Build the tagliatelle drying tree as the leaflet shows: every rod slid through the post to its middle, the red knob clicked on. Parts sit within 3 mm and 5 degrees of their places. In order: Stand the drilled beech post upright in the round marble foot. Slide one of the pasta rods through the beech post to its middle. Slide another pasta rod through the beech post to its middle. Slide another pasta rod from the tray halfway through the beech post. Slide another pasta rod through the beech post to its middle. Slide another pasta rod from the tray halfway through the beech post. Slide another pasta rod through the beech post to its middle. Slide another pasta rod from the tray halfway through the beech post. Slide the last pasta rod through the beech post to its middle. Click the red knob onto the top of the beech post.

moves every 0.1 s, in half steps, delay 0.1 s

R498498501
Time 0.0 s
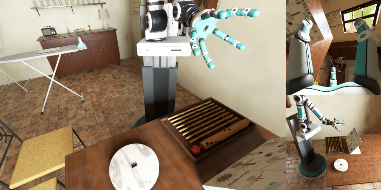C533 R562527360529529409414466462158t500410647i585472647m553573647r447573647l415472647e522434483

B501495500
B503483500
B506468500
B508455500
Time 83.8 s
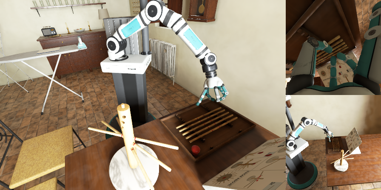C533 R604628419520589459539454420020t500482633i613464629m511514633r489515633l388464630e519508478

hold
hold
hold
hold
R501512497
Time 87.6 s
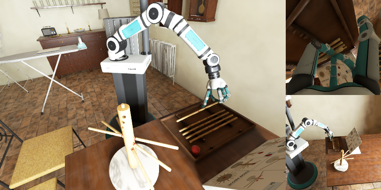C533 R607627416521589459539454420006t500490631i591471645m506510632r494510633l403468642e520510477

hold
hold
R497488485498502501500
R498476468498504501500
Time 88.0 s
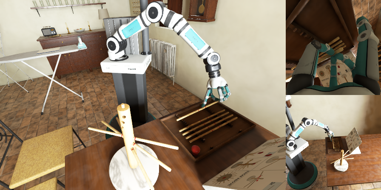C533 R607627416520589459539455420006t500490631i590471645m506510632r494510633l403468642e520510477

R497462452498506501500
R497454440498506501500
R496444428498508501500
R494438421497510502500i499500500m492486486r509485485
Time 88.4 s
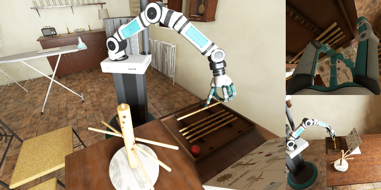C533 R607617402517589457535454418006t500490631i590471645m506510632r494510633l403468642e518510472

R490432418496510501500
R486428421497510499500
R480428422497510499500
R477430424497510499500
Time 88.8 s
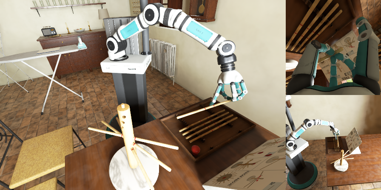C533 R604602385514588455529453417006t500490631i589471645m506510632r494510633l403468642e515512466

R474432424497510499500
R470436421497510499500
R461454418497512499500
R453470414496514498500
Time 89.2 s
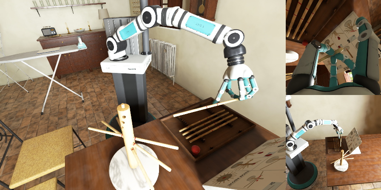C533 R598590367510587452522451415006t500490631i589471645m506510632r494510633l403468642e512515460

R448486412494514499500
R442494414496514501500
R437498422496516501500t500514489m492485486r509485484
R435498430496516501500
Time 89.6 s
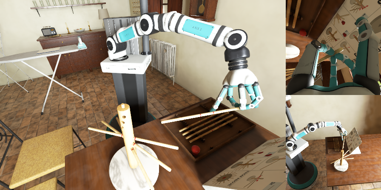C533 R586588348505586449512449415006t500490631i589471645m506510632r494510633l403468642e509523451

R438500445497512499500
R448504460497508499500
R461512477497506499500
R475516490
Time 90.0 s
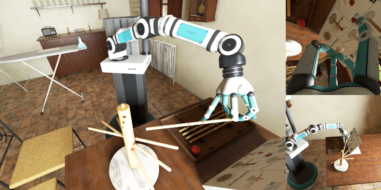C533 R575590338502585448506448415006t500490631i589471645m506510632r494510633l403468642e506525447

R486510500
hold
hold
hold
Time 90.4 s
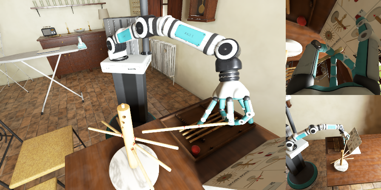C533 R573592337502585448506448415006t500490631i589471645m506510632r494510633l403468642e505524447

hold
hold
Rt500513490r509484484
R499496506
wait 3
R496498505
R493498504
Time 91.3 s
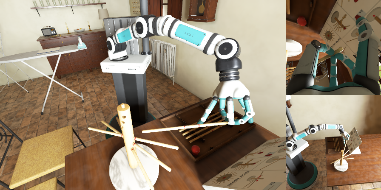C533 R573592338502585448506448415006t500490632i589471645m506510632r494510633l403468642e505523447

R489496505
R486498504
R486498504
R486498504
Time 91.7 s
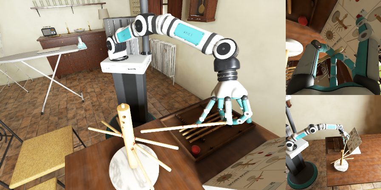C533 R571592338502585448506448415006t500490632i589471645m506510632r494510633l403468642e504520447

R489498505r508484483
R489498505
R488498503
R486498504
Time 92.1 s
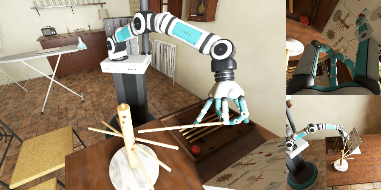C533 R569592338502585448506448415006t500490632i589471645m506510632r494510633l403468642e503518448

R486498504
R489498505
R489496502
R488496503t500513491m493484485r508483482
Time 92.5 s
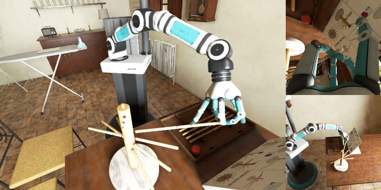C533 R567592338502585448506448415006t500490632i589471645m506510632r494510633l403468642e501516448

R488496503
R488498503
R487498502
R487496502
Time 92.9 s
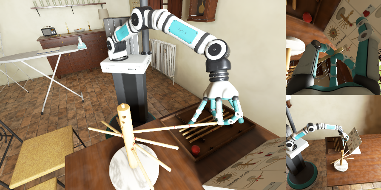C533 R564592338502585448506448415006t500490632i589471645m506509632r494509633l403468642e500514448

R489496502
R492498503
hold
R497496502
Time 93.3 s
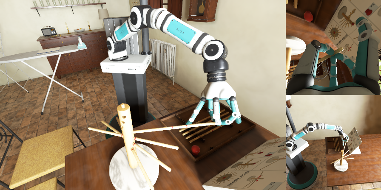C533 R563592338502585448506448415006t500490632i589471645m506509632r494509633l403468642e499513448

hold
hold
R489498502
R481498500
R473498499
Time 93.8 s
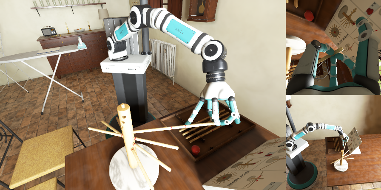C533 R561592338502585448506448415006t500490632i589471645m506509632r494509633l403468642e499512448

R468498499500502500500
R460496500
R450498499
R441498498
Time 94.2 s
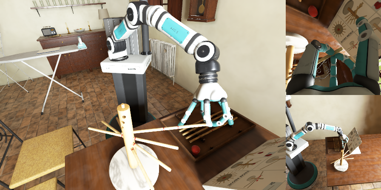C533 R553592337501585448505448415006t500490632i589471645m506509632r494509633l403468642e494507449

R437498498
R432496499
R430496498t500512492r508483481
R430498498
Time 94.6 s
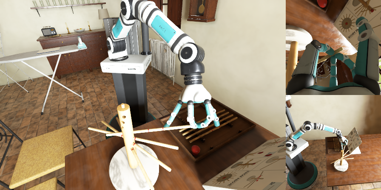C533 R538592336501585448505448415006t500490632i589471645m506509632r494509633l403468642e487500450

R432498499
R440496499
R444496498
R452496500
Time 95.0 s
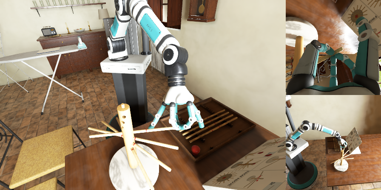C533 R525592335501585448505448415006t500490632i589471645m506509632r494509633l403468642e481496451

R460498500
R471496500
R479498501
R489498502
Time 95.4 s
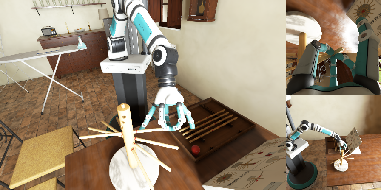C533 R519592335501585448505448415006t500490632i589471645m506509632r494509633l403468642e478494451

hold
hold
Rt500509494m494488489r507486486
Rt500503499m498495497r502495496l499500500
Rt500499500m500501500r500501500
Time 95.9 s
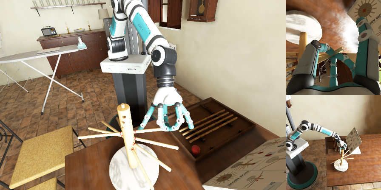C533 R518592335501585448505448415006t500490632i589471645m506509632r494510633l402468642e478494451

hold
Rm501501500r499501500
Rt500499499l501500501
Rt500497499i502500499m502502499r498502499l500500501
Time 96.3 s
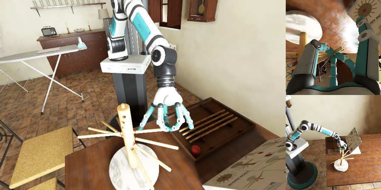C533 R518592335501585448505448415009t500488632i589471645m508511633r493511633l402468641e478494451

Rt500492500i509497495m504505499r496505499l495498496
Rt500493501i516495491l492498494
Ri516495490l488496491
R498496504i514495490m501502501l488496491
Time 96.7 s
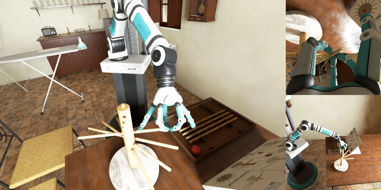C533 R518592335501585448505448415022t500481632i602467638m511515632r489515632l398467639e478494451

R497488509i509497492l492497494
R500478514t500501500i507498494m499499500r500499500l493498494
R513468516t500502499i503499497m499499499r501499499
R531466515t500501500i502499498m499499500r500499500
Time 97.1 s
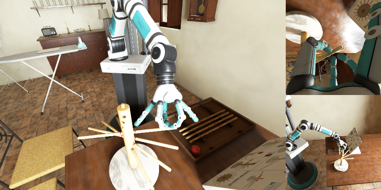C533 R519589337501585448505448415021t500482632i612464630m511515632r489515632l389464631e478492453

R556466513t500502499i501500500m499498499r501499499
R575466516500498500500t500504498i497501503m498496498r502497498l502501502
R587474539500494500500t500500501i501500500m500500501r500500501l499500499
R591484563500490500500m501501501
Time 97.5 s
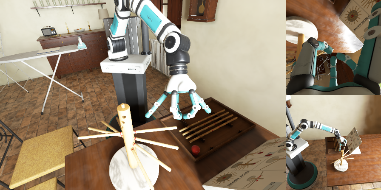C533 R535583341502585448507448415016t500484631i611464631m509513631r490513631l389464631e483492456

R588496581503488501500
R584506589504488499500l498499498
R579520589503488498500
R578532587502488499500
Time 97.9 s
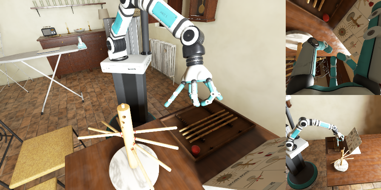C533 R554584359507586450514449415020t500482633i613463629m511514633r489515633l388464630e489490463

R576544584502486499500l500500499
R574554581504486499500
R571558580504488499500
R571562580502488499500l496499497
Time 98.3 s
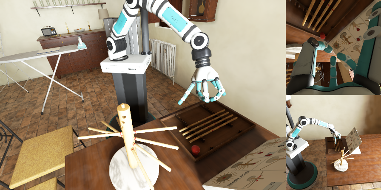C533 R570596377511587453523451416020t500482633i613463629m511514633r489515633l391465632e497492467

R570560578502488499500l496499496
R570562578503488501500
R572562577502488499500l499500499
R572562577503488498500
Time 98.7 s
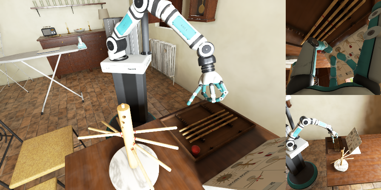C533 R586610393515588455530452417020t500482633i613463629m511515633r489515633l387464629e506498470

R569560577504488499500
R565558574503490501500
R560554566502490499500
R550548555502490499500
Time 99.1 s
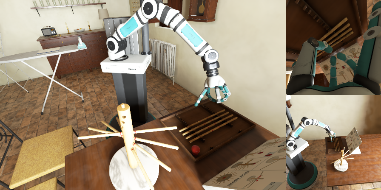C533 R601623409518589458536454419020t500482633i613463629m511515633r489515633l387464629e516507474

R538542537
R528538520502496499500
R517534504
R508528495
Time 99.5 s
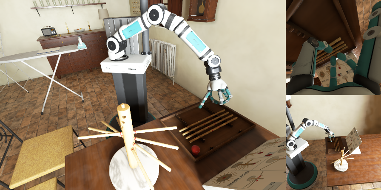C533 R608632414519589459539455420020t500482633i613463629m511515633r489515633l387464629e522514475

R503514493
R499504498
hold
hold
hold
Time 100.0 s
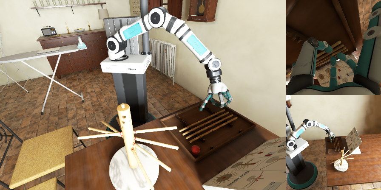C533 R608634413520589459539455420020t500482633i613463629m511515633r489515633l387464629e522516474

hold
hold
R497498499
R499498498
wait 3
R501508497
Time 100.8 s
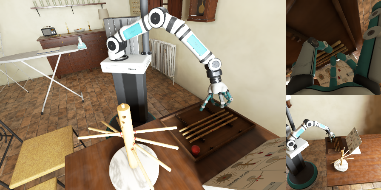C533 R608634413520589459539455420020t500482633i613463629m511515633r489515633l387464629e522516474

R502520492499498498500
R503524491
R503520491
R505516492
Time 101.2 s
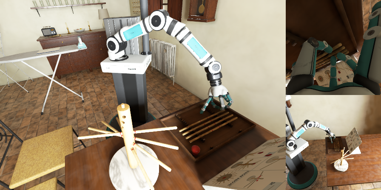C533 R610639411521589459539454420020t500482633i613463629m511515633r489515633l387464629e524521473

R500516493
R501512494
R501510494
R501506497
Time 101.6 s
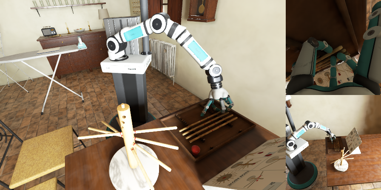C533 R610642409520589459539454420020t500482633i613463629m511515633r489515633l387464629e525524472

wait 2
Rt500502500m499499500r501499500
Rt500505500m497496500r503496500
Rt500505500
Rt500505500m497496500r503496500
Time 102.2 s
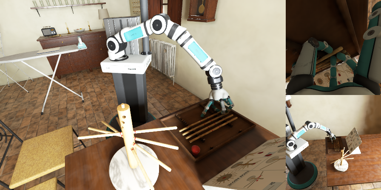C533 R610642409521589459539454420015t500485633i613463629m509513633r491513633l387464629e525524471

Rt500501500m497496500r503496500
Rm497496500r503496500
Rm500500499r502497499
Rt500508494i498501502m496495495r504495495l502500502
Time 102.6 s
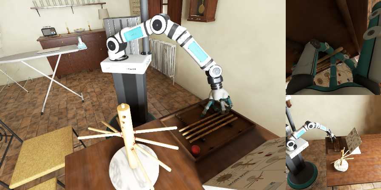C533 R610642409521589459539454420009t500486634i613463629m507509634r493509634l387464629e525524471

Rt500515488i495502504m493491490r507491490l506502505
Rt500519484i494502505m490487486r509488486
R498496501t500516486i494502505l506502505
R498488504500500500500t500515488i494502505m491487487r508488488l506501505
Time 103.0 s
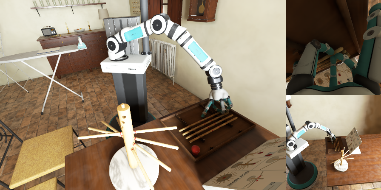C533 R610642409520589459539454420006t500490631i608465633m506509632r494509632l391465633e525524472

R496480505i494502505m491486487r508487487l506501505
R496470505i494502504l506502505
R496464505i494502504m491486486l506502504
R497456507i493502504l505502504
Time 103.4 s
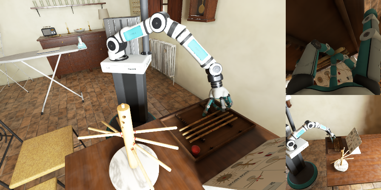C533 R610638410520589459539454420005t500490631i601468639m506509632r494509632l398467638e523520472

R498450504i493502504
R497454502i493502504l504501502
R498462501i494502503l500500499
R498478501
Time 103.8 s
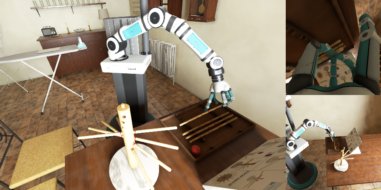C533 R610629410521589459539454420005t500490631i593470643m506509632r494509632l403469642e521514474

R498492501i497501501l503501501
Rm491485485l507502504
hold
R497494499l506502503
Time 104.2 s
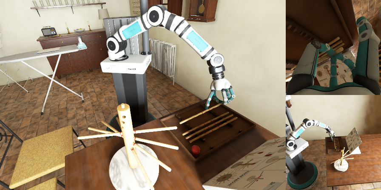C533 R610627410520589459539454420005t500490631i589471645m506509632r494509632l406470643e521514474

R493482493
R487468484498500501500
R482454476
R476444470498500501500
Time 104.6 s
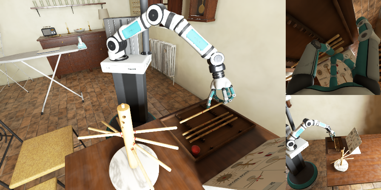C533 R608623408520589459540454421005t500490631i589471645m506509632r494509632l411471645e518510473

R470430462498500501500
R467422460497500502500
R463416462
R461414466
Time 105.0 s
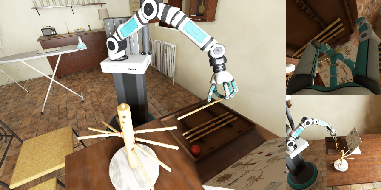C533 R602608400519588457540453421005t500490631i589471645m506509632r494509632l411471645e511502472

R458414465497502499500
R457416463t500514489m491485484
R452424462497500499500
R444434458
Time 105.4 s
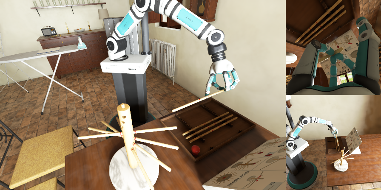C533 R593590392520588456539452422005t500490631i589471645m506509632r494509632l411471645e502493473

R432458451497500499500
R423482448496500498500
R422496450496500498500
R426498455
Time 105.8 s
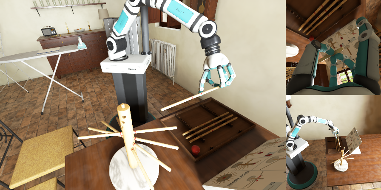C533 R579583381521586454539449423005t500490631i589471645m506509632r494509632l411471645e493487471

R435502463497500499500m491484483
R446508473
R463514484
R477516491498502501500
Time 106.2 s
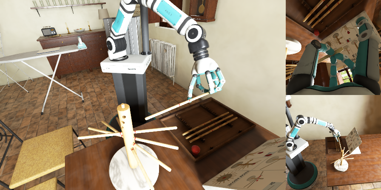C533 R566584373522586453539448424005t500490631i589471645m506509632r494509632l411471645e489486469

R489510498
hold
hold
R499496503
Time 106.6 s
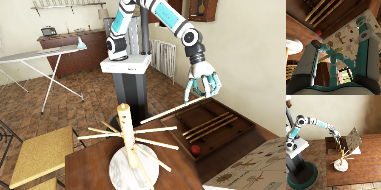C533 R564586372521585452538448424005t500490631i589471645m506509632r494509632l411471645e488486468

Rt500513490m490484482
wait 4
R493498500
R490498499
R487498499
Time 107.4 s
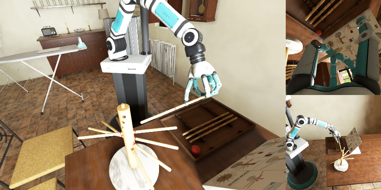C533 R564586372521585452539448424005t500490631i589471645m506509632r494509632l411471645e488486468

R487498499
R489498498
R489498498t500513491m490483481r508487488
R489498498
